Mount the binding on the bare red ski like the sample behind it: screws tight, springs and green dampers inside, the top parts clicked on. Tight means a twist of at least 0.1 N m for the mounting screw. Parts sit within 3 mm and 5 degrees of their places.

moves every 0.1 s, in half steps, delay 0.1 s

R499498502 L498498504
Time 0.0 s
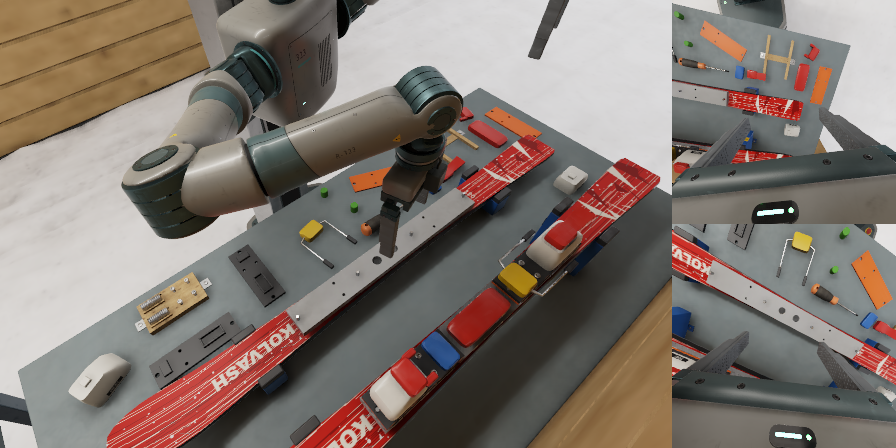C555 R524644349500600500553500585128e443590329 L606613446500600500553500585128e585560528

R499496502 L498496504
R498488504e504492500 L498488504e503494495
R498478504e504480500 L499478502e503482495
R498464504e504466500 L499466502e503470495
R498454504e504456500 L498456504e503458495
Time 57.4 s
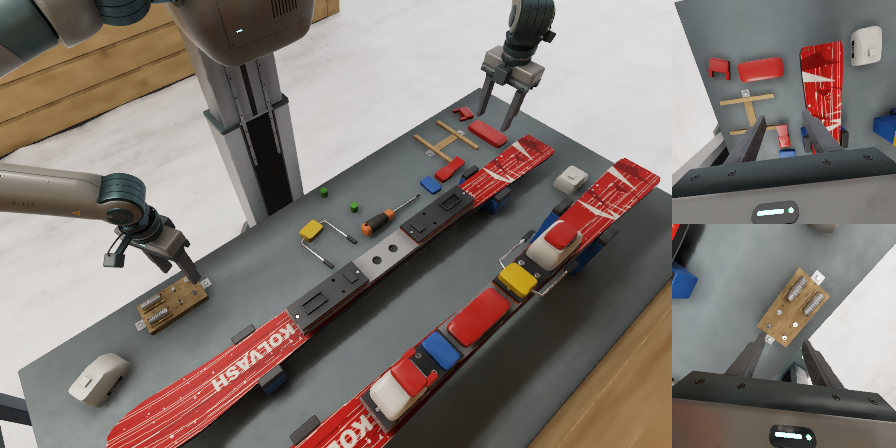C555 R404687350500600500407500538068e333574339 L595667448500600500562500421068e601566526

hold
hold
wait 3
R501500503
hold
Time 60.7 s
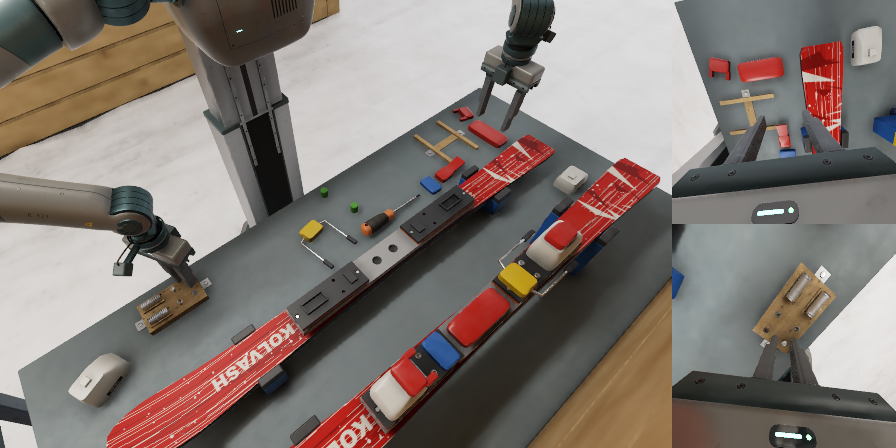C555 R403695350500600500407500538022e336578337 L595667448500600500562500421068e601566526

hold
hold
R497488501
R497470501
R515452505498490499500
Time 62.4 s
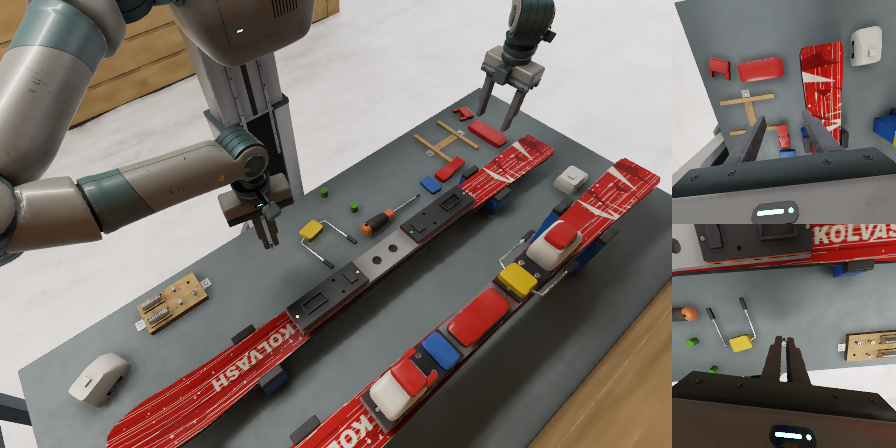C555 R462674363500600500413499450010e402582313 L595667448500600500562500421068e600566526

R656478538501432498500
R656480538501432498500
R656480538501432498500
R656482538499434497500
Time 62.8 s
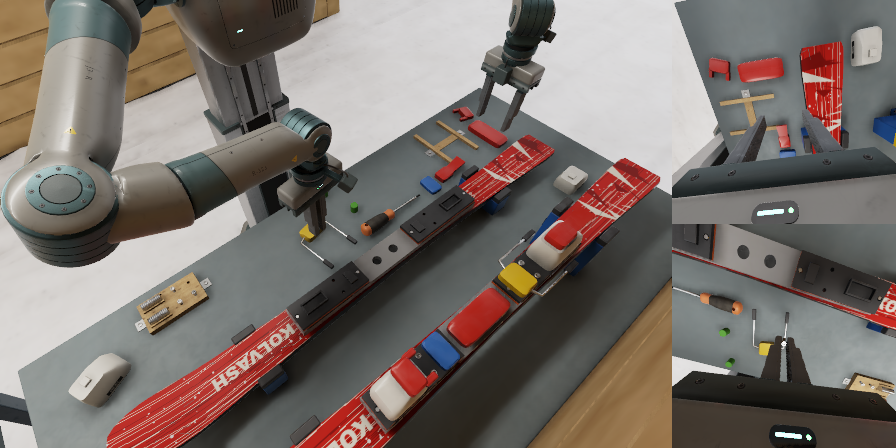C555 R485671368500600500435500424010e424580314 L595667448500600500562500421068e600566526

R654482537499434497500
R654484537499434497500
R654486537501434498500
R649492537501436498500
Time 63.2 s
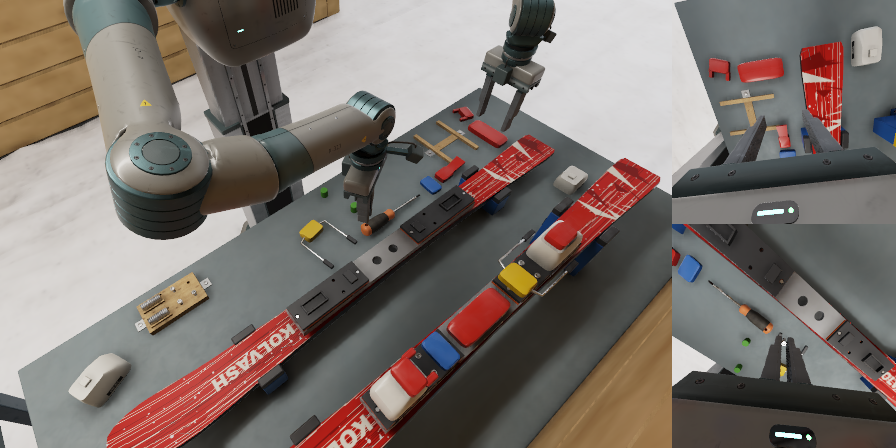C555 R511668374500600500468500405010e449577321 L595667448500600500562500421068e600566526

R639496534501440498500
R618500528499448497500
R590508521499458497500
R558512514499470497500
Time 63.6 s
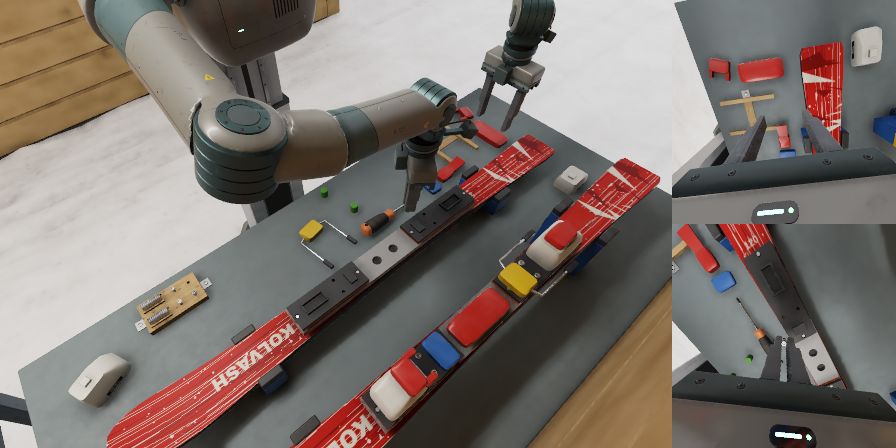C555 R537667380499600500506500400010e471576335 L595668448500600500562500421068e601566526

R529514505
R510510503
R500508500
hold
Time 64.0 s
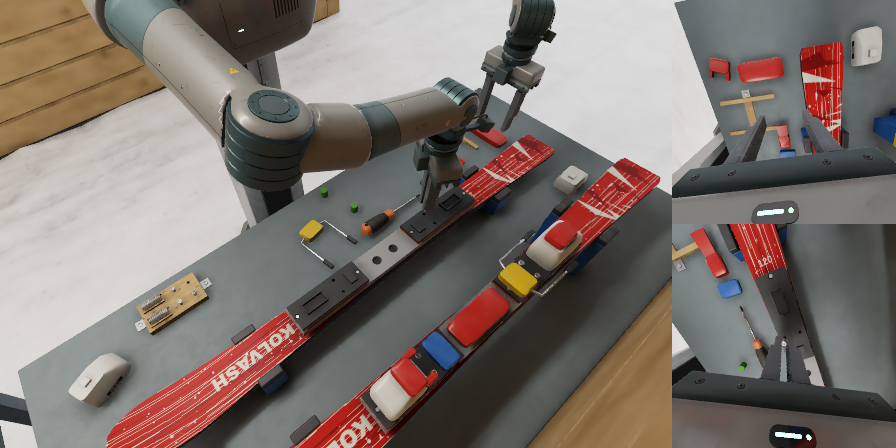C555 R543670381500600500516500401010e474578337 L595667448500600500562500421068e600566526

hold
R497500501
hold
hold
hold
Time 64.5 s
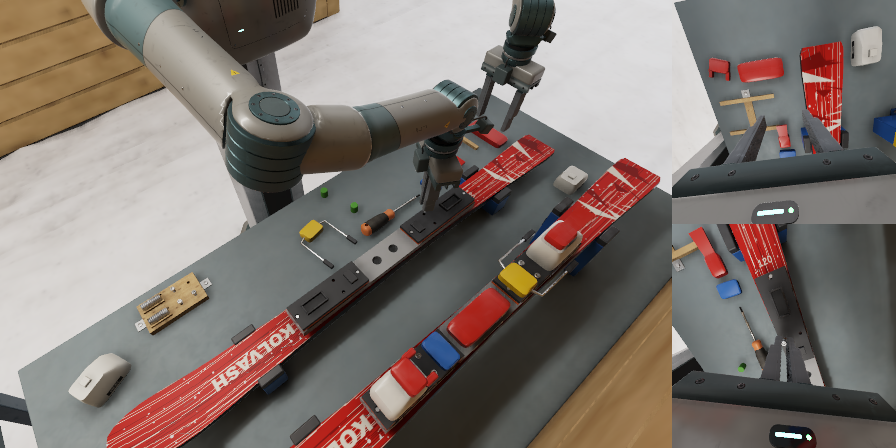C555 R543670381500600500516500401010e474579338 L595667448500600500562500421068e600566526

hold
hold
R496498500
R494496499
Re504494502
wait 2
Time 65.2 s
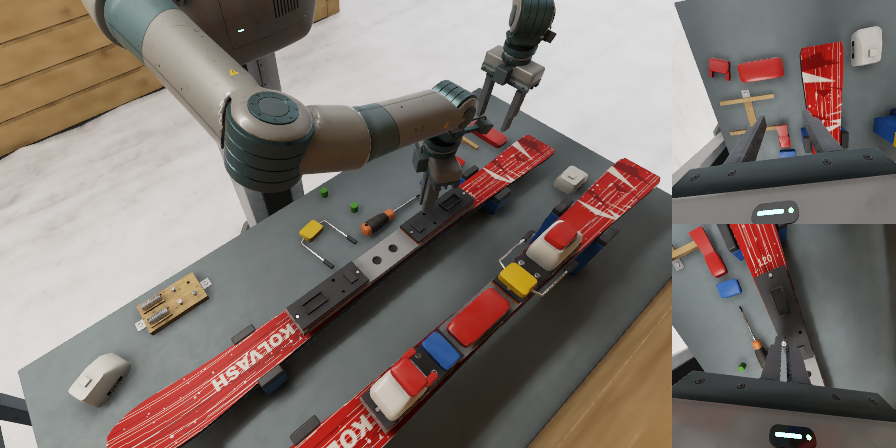C555 R543670381500600500516500401010e474578337 L595667448500600500562500421068e601566526

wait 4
R498500499
R499502497
R499506497
R498508499
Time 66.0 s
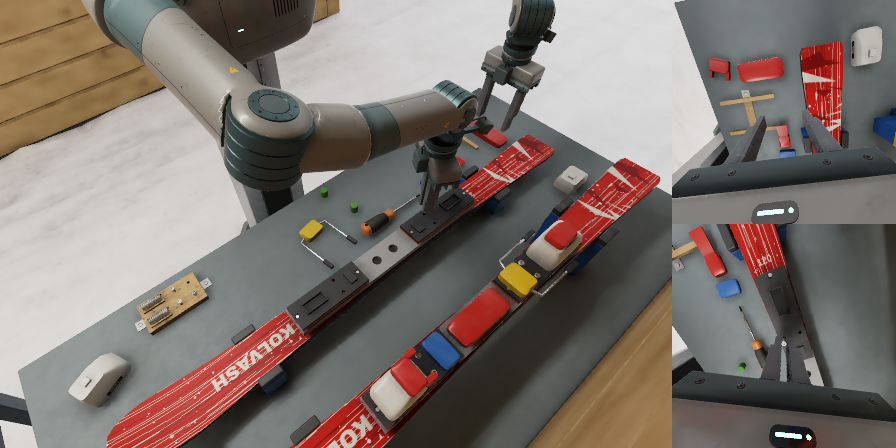C555 R543671381500600500516500401010e474578337 L595667448500600500562500421068e600566526

R498510499
R497508501
R497508501
hold
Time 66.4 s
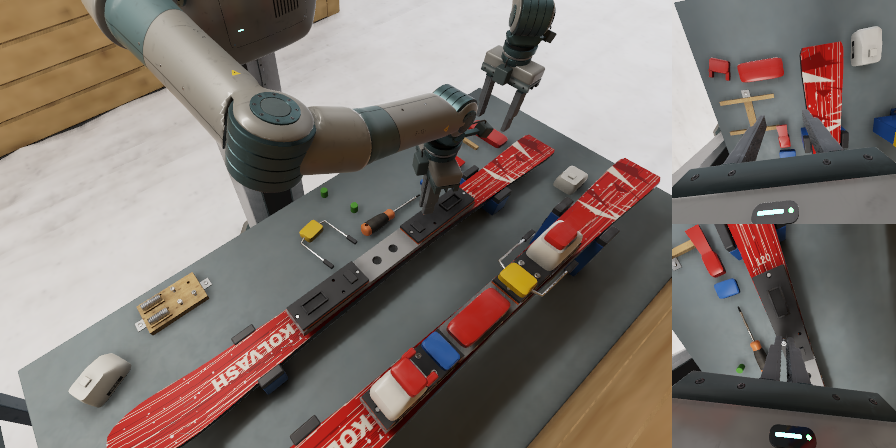C555 R543672381500600500516500401010e474579338 L595667448500600500562500421068e600566526

hold
R496500500
hold
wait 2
R497508501
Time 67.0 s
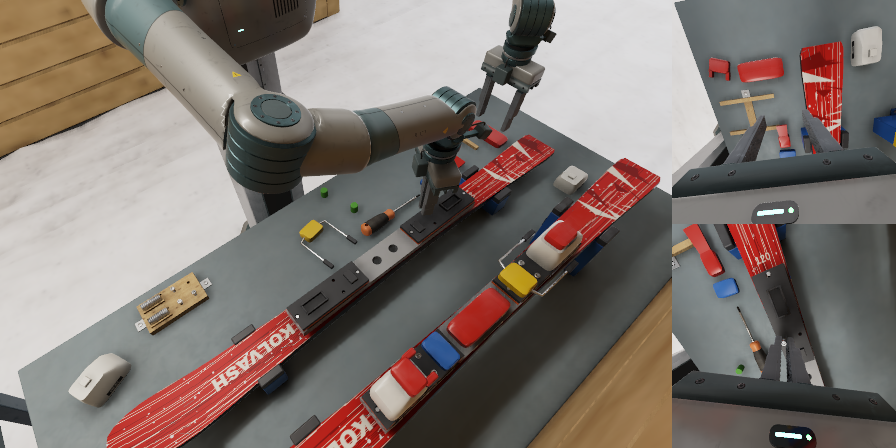C555 R543673381500600500516500401010e474579338 L595667448500600500562500421068e600566526

R497516501500508500500
R497520501500548500500
R497516501500596500500
R498510499500632500500e496522503
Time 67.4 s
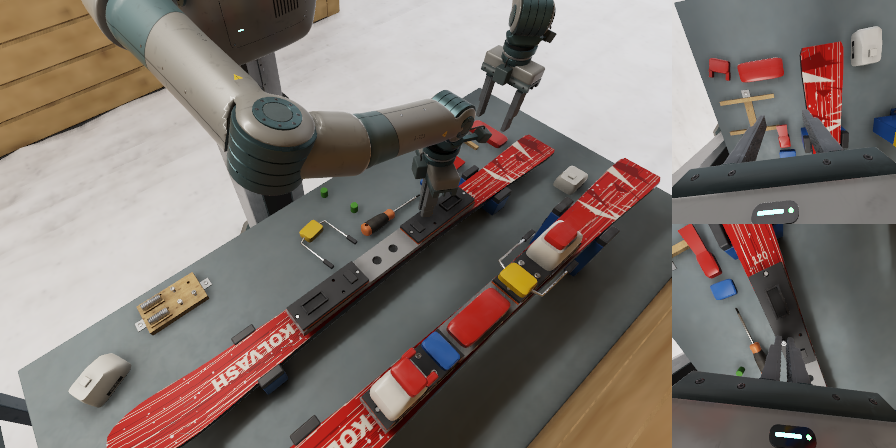C555 R543676381500600500502500400010e474582338 L595667448500600500562500421068e600566526

R498504499500646500500
R498502499500650500500
R498502499500652500500
R498502499500652500500
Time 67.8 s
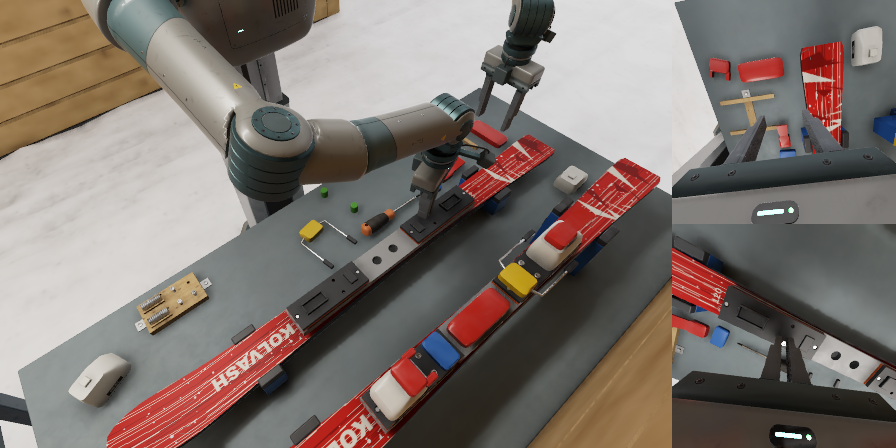C555 R543676381500600500428500430010e473586338 L595667448500600500562500421068e600566526

R498502499500654500500e494526504
R497502501498654499500
R497502501498654499500
R497502501500652500500
